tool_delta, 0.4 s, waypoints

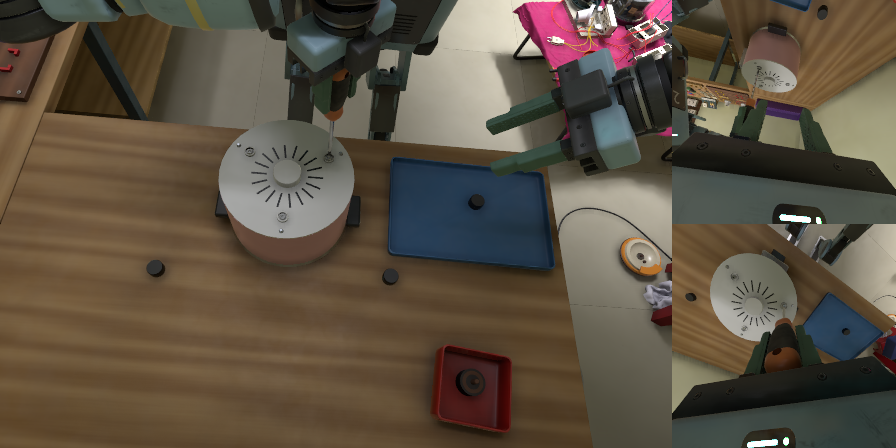R 30 440 369, 0 100 0, 76 0 65, 33. L 217 406 279, -71 71 3, -6 -1 -100, 46. Base. Camera 730, 6 92 40, 100 -7 0

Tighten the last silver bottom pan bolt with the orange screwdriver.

R501500510500500486467 L500500500500500500500 B500500500
